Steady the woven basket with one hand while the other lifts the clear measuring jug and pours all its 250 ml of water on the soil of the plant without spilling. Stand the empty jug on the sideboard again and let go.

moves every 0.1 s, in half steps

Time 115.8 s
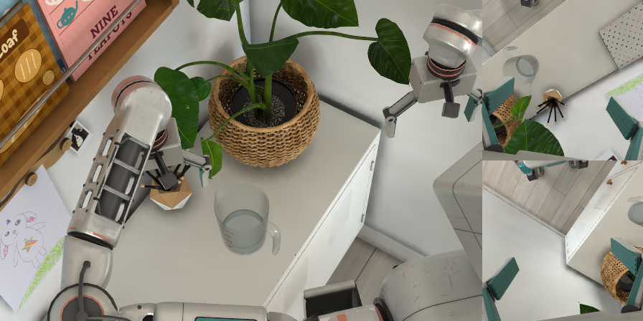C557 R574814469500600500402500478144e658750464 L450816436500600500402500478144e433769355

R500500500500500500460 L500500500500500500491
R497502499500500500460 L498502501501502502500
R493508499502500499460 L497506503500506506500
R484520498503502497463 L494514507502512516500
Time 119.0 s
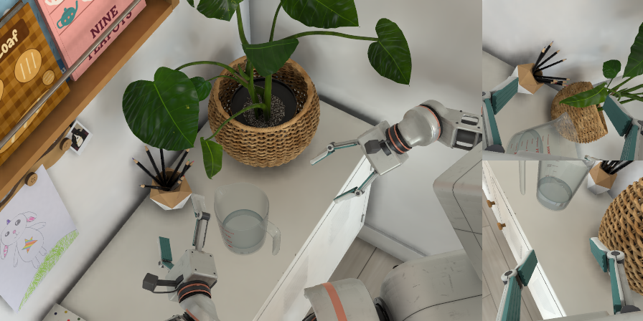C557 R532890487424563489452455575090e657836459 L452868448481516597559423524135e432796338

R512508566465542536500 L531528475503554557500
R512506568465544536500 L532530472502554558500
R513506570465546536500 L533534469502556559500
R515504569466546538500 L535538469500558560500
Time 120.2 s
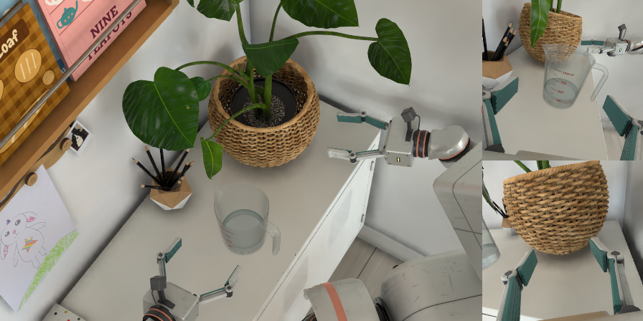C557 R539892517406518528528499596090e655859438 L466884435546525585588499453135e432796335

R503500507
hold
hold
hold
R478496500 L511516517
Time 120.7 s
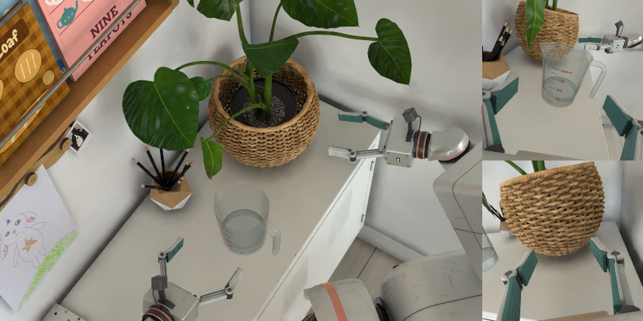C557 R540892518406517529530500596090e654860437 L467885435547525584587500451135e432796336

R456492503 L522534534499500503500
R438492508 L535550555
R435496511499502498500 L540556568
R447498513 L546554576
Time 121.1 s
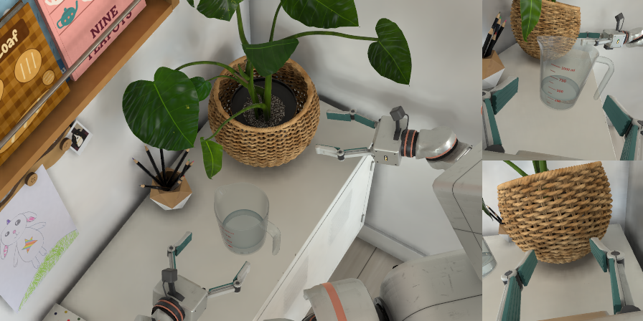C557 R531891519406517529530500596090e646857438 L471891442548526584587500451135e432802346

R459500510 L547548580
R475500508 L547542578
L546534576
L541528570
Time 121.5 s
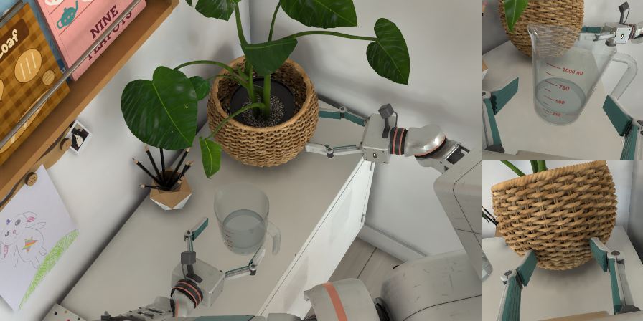C557 R527891520406518530530500595090e640855439 L479899455548526584587500451135e434810359

R492500501 L534522564
L526514550
L519508536
L510504520
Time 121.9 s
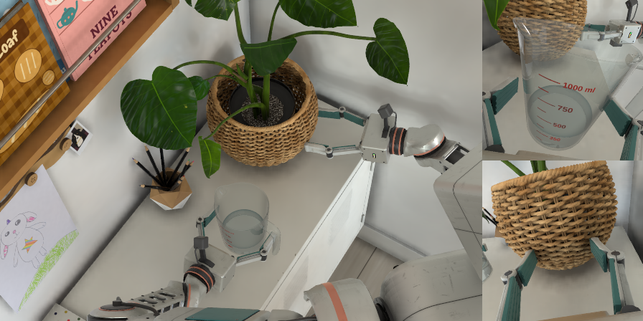C557 R526891520406518530530500595090e640854440 L484902464547526584587500451135e436814366

hold
hold
L501502502500500500473
hold
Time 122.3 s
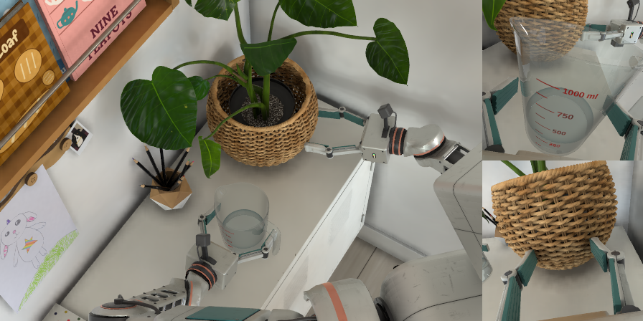C557 R526891520406518530530500595090e640854440 L485902466547526584587500451135e437815367

hold
hold
hold
hold
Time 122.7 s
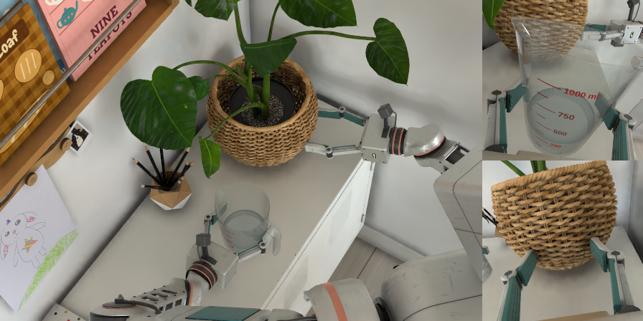C557 R526891520406518530530500595090e640854440 L485902466547526584587501451112e437815367

L499498498500500500495
L499488498
L500476500
L499460503
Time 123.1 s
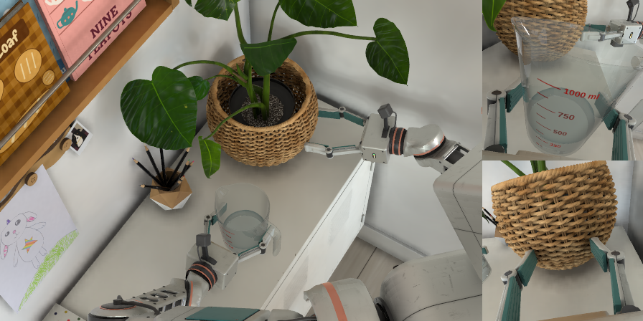C557 R526891520406518530530500595090e640854439 L485901466547526584587501451112e436814366

L499452503
L498462501
hold
hold
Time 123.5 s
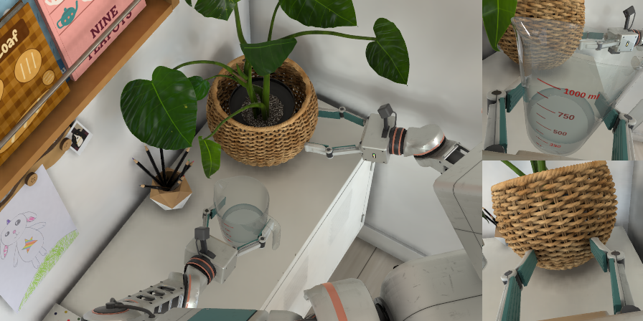C557 R526891520406518530530500595090e640854440 L485895466547527584587501451112e435810363

hold
hold
L503496501499498498500
L508492503496498495500
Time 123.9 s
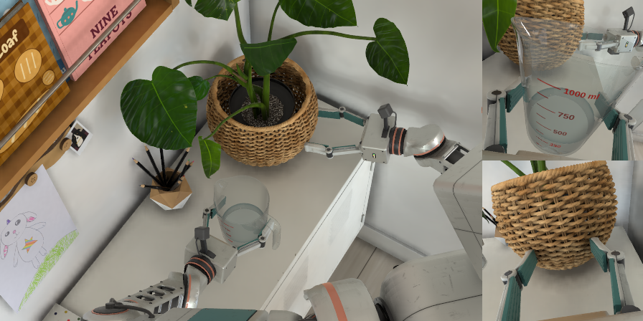C557 R526891520406518530530500595090e640854440 L485894466547526584587500451112e435810363

L516486507494496491500
L524480512491492488500
L535472518489490483500
L545464525485488480500
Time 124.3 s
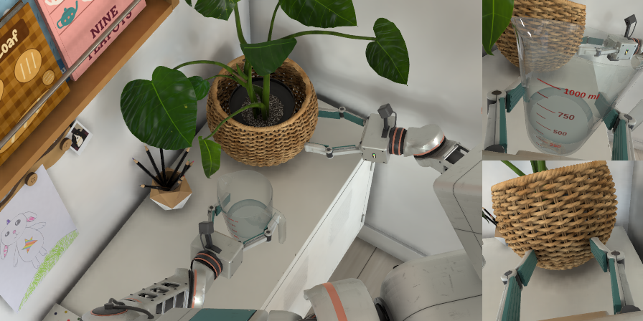C557 R526891520406518530530500595090e640854440 L488891468545527585589493455112e435810363

L555454534481486473500
L564444541478486468500
L572434546477488464500e503494525
L578426550476490462500e504488537
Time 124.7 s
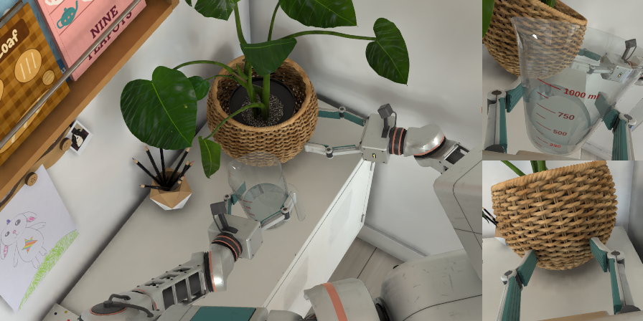C557 R526891520406518530530500595090e640854440 L498883474543530585589473464112e435809365

L582422553478492461500e506484547
L583420555479492463500
L582418560480492465500
L582416564483492468500
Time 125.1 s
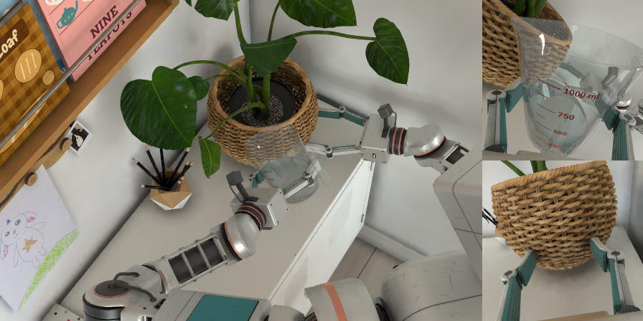C557 R526891520406518530530500595090e640855440 L512870484545531584583450474112e436806374

L581416569484490472500
L580418576486488476500
L576418586489484478500
L568424595490478480500e554446612
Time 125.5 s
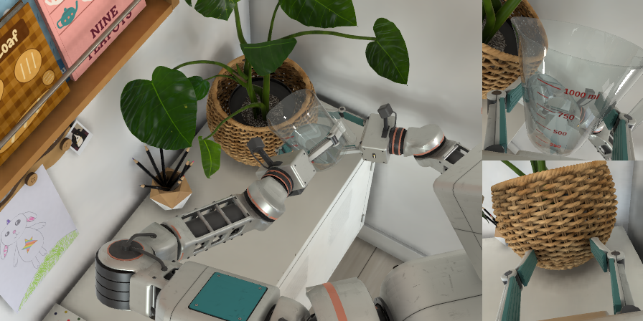C557 R526891520406518530530500595090e640854440 L525856497545530584575436483112e441799389

L555434605493472481500e564456610
L540448609493470481500
L524464598494470479500
L511476582494472479500
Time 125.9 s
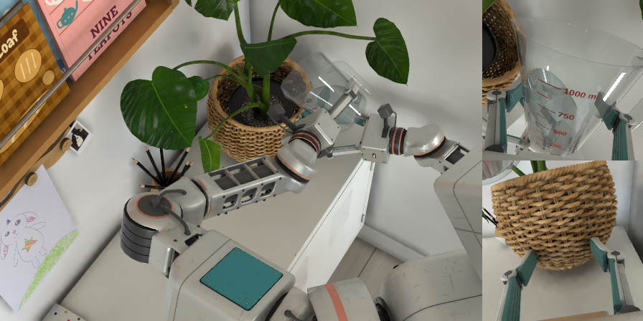C557 R526891520406518530530500595090e640854439 L533847512535530589570429496112e451794406

R494498500 L504488563494476481500
L498492548498482484500
L496498534497486488500
L494500522499490492500
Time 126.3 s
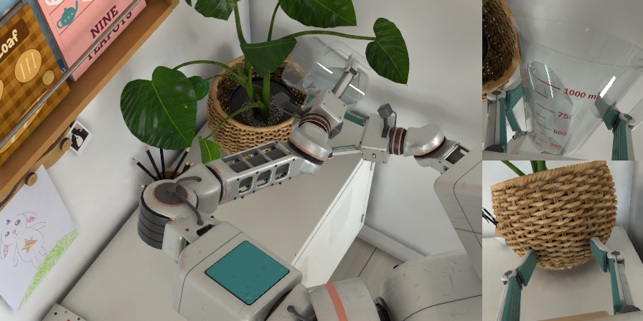C557 R526891520406518530530500595090e640854439 L534845523527529592562422507112e456796412

hold
hold
hold
hold
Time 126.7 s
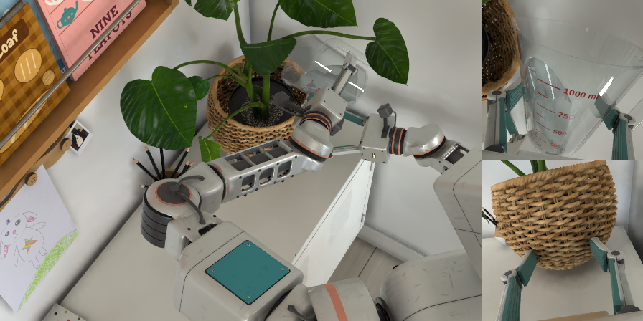C557 R526891520406518530530500595090e639854440 L533845525524529593560420509112e457797413

hold
hold
hold
hold
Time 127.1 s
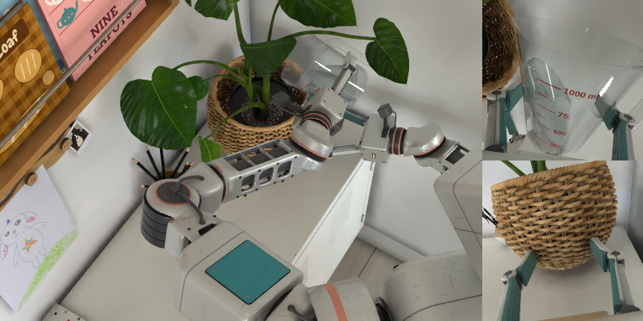C557 R526891520406518530530500595090e639854440 L533845525524529593560420509112e457797413

hold
L500498500500500494500
L500496500500500489500
L497496499498500486500
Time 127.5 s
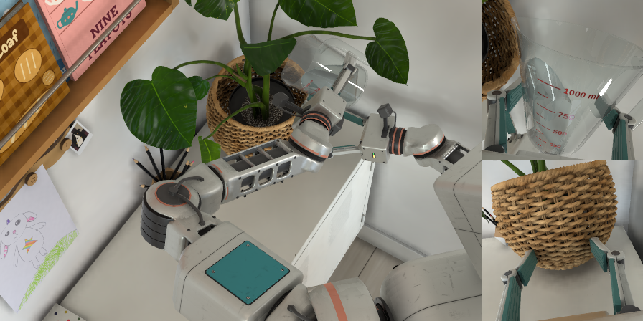C557 R526891520406518530530500595090e639854440 L533845525525528593557419509112e457797413

L497496499498500486500
L497498499498500486500
L498500501497500488500
L498500501498500490500
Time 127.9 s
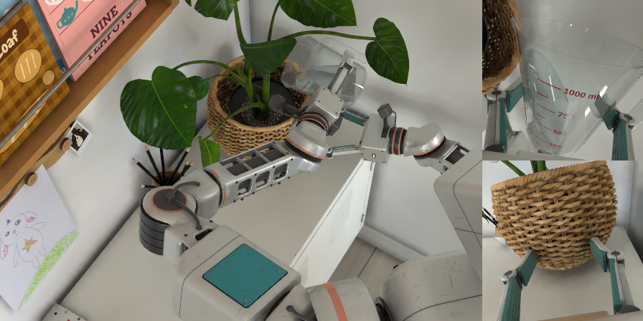C557 R526891520406518530530500595090e639854440 L533845525527527592551414510112e456800411

L498498501498500490500
L497500499499500492500
R494498500 L497502499499500492500
L497502499499500492500
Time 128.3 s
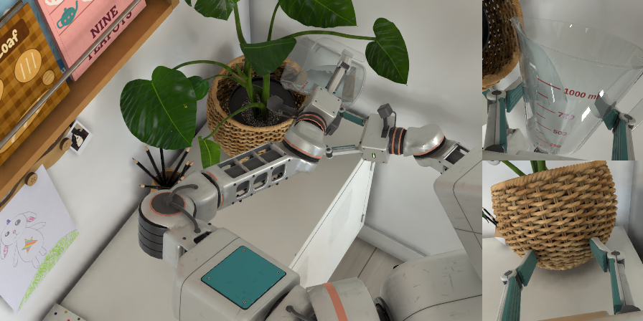C557 R526891520406518530530500595090e639854440 L533845525529527592546412511112e455801410

L498502501499500492500
L498502501500500494500
L500502500500500494500
L499502498500500494500
